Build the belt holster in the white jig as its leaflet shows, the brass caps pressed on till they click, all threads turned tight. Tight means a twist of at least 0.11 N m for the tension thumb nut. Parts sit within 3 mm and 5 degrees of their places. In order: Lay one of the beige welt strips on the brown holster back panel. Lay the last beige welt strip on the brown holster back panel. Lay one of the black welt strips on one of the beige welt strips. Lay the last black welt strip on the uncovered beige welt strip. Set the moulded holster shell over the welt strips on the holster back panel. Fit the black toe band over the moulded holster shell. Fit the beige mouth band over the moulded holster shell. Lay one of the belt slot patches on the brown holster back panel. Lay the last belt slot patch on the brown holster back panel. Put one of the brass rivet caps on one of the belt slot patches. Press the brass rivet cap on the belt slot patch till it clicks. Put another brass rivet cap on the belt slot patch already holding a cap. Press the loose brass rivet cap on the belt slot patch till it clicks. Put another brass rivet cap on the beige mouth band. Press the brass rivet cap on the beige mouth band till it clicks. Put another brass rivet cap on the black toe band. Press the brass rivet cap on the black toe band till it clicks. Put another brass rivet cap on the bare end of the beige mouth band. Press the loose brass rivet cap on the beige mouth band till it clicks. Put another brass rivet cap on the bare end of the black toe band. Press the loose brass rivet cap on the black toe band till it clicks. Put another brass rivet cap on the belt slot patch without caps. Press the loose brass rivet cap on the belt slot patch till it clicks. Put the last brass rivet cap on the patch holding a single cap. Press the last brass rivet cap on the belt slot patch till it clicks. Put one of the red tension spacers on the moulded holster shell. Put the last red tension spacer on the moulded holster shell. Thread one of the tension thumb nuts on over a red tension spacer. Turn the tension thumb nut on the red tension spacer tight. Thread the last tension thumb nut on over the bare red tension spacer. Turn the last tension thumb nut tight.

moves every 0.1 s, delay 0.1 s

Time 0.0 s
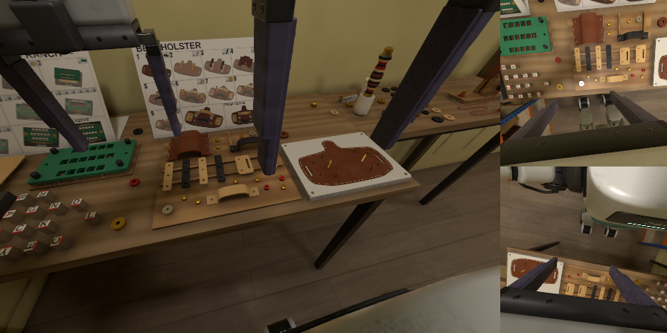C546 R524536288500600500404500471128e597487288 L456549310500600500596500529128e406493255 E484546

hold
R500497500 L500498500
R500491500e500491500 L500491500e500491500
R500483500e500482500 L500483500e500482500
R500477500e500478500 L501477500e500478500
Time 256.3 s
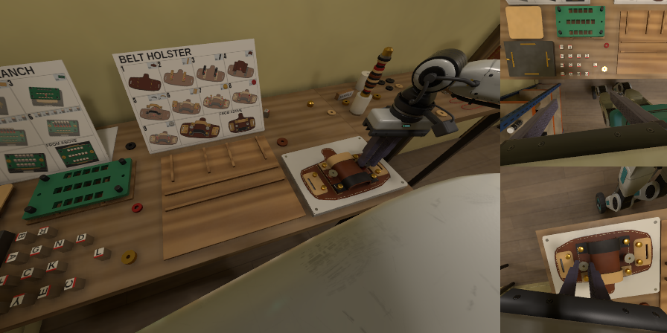C552 R589610337500600500400500510022e634533278 L409546249500600500590500544128e380512189 E475552

R500501500500557500500
R500501500500557500500
R500501500500556500500
R500501500500556500500
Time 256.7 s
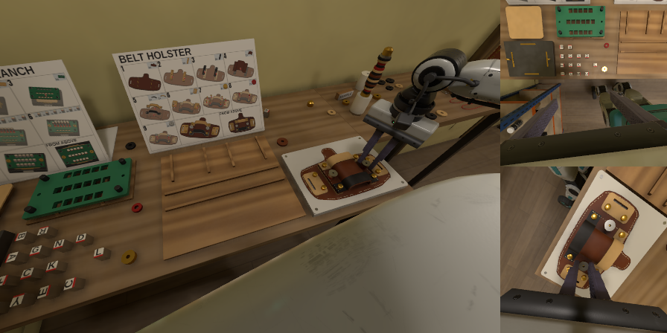C552 R589610337500600500442500581022e634533278 L409545249500600500590500544128e380512189 E475552

R500501500500556500500
R500501500500556500500e501503500
R500501500500556500500
R500501500500556500500
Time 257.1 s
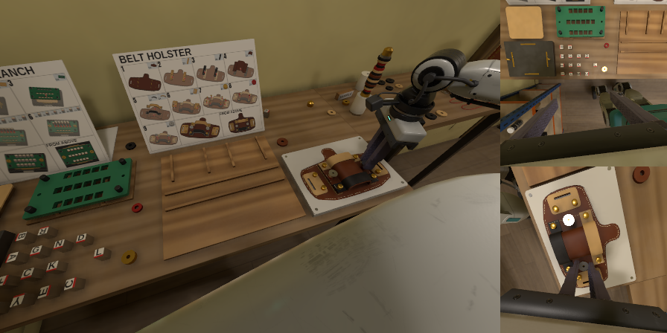C552 R589610337500600500512500599022e634533278 L409546249500600500590500544128e380512189 E475552

R500501500500556500500
R500501500500556500500
R500501500500556500500
R500501500500556500500
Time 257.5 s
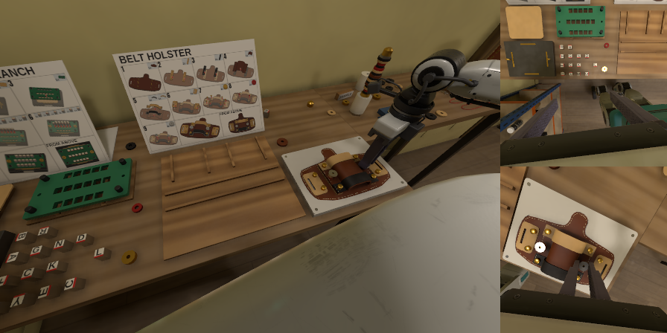C552 R589610338500600500588500548022e634533278 L409546249500600500590500544128e380512189 E475552

R500501500500555500500e501502499
R500501500500555500500
R500501500500556500500
R500501500500556500500
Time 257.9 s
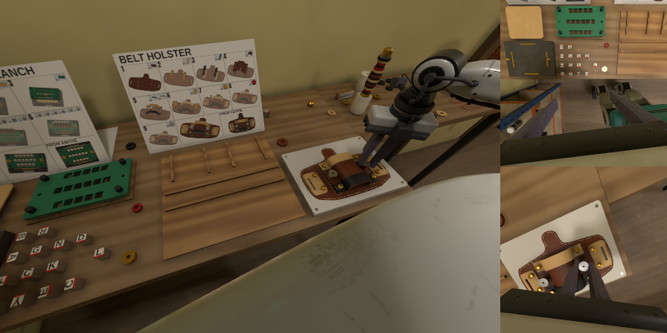C552 R589610338500600500597500476022e634534278 L409546249500600500590500544128e380512189 E475552

R500501500500556500500
R500501500500556499500
R500500500500556499500e501503500
R500500500500556500500
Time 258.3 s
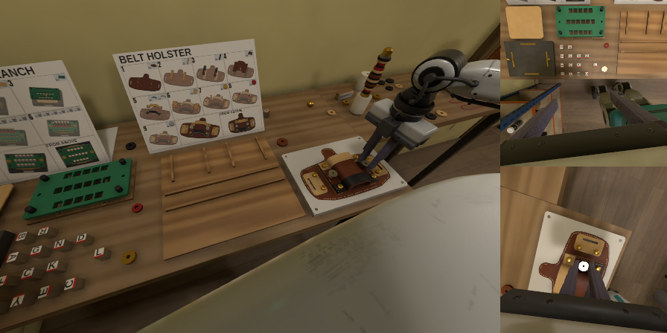C552 R589610337500600500537500407022e634533278 L409546249500600500590500544128e379512189 E475552

R500500500500556500500
R500500500500556500500
R500500500500543500500
R500500500500521500500
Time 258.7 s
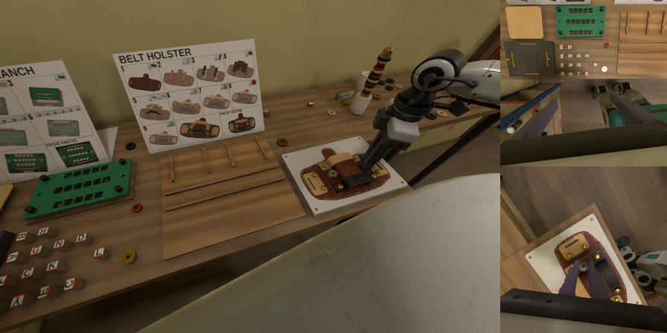C552 R589610337500600500457500410022e634533278 L409546249500600500590500544128e380512189 E475552

hold
hold
R500500500500500500510
R500500500500500500506
hold
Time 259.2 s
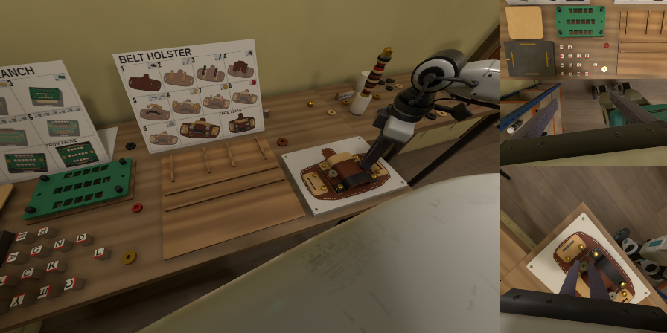C552 R589610337500600500447500415022e634533278 L409546249500600500590500544128e380512189 E475552

hold
R498501498499495500500
R499500499500476500500
R500498499500456500500
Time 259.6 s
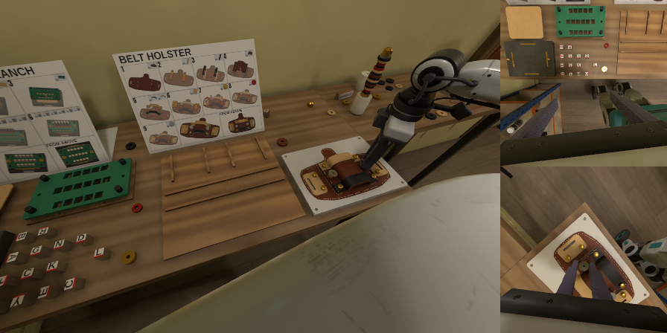C552 R589610338500600500450500414028e634533278 L409546249500600500590500544128e379512189 E475552

R500497500500446500500e501503499
R500498500500444500500
R500499501500444500500
R500500500499444500500
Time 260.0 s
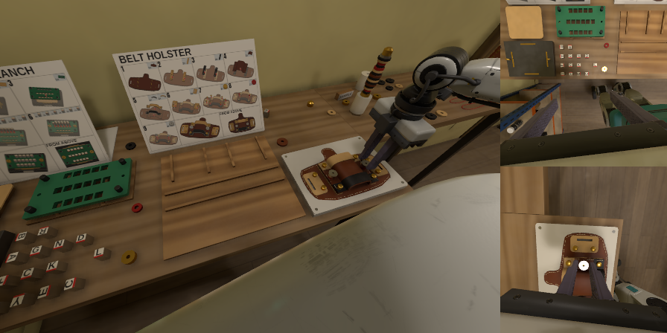C552 R589609337500600500532500405028e634534278 L409546249500600500590500544128e380512189 E475552

R500500500500444500500
R500500500500444500500
R500500500500445500500
R500500500500445500500
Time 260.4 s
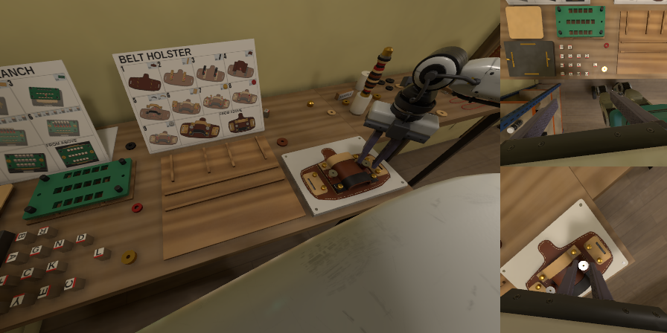C552 R589609337500600500588500452028e634533278 L409546249500600500590500544128e379512189 E475552

R500500500500444500500e501503499
R500500500500444500500
R500499500500444501500
R500500500500444500500
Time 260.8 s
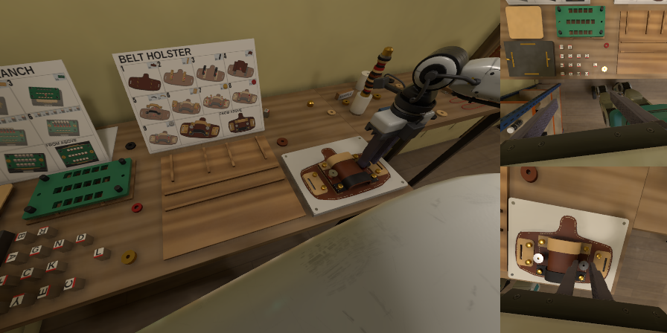C552 R589609337500600500590500543028e634533278 L409545249500600500590500544128e380512189 E475552

R500500500500444500500
R500500500499444500500
R500500500500445500500
R500500500500445500500e500503501
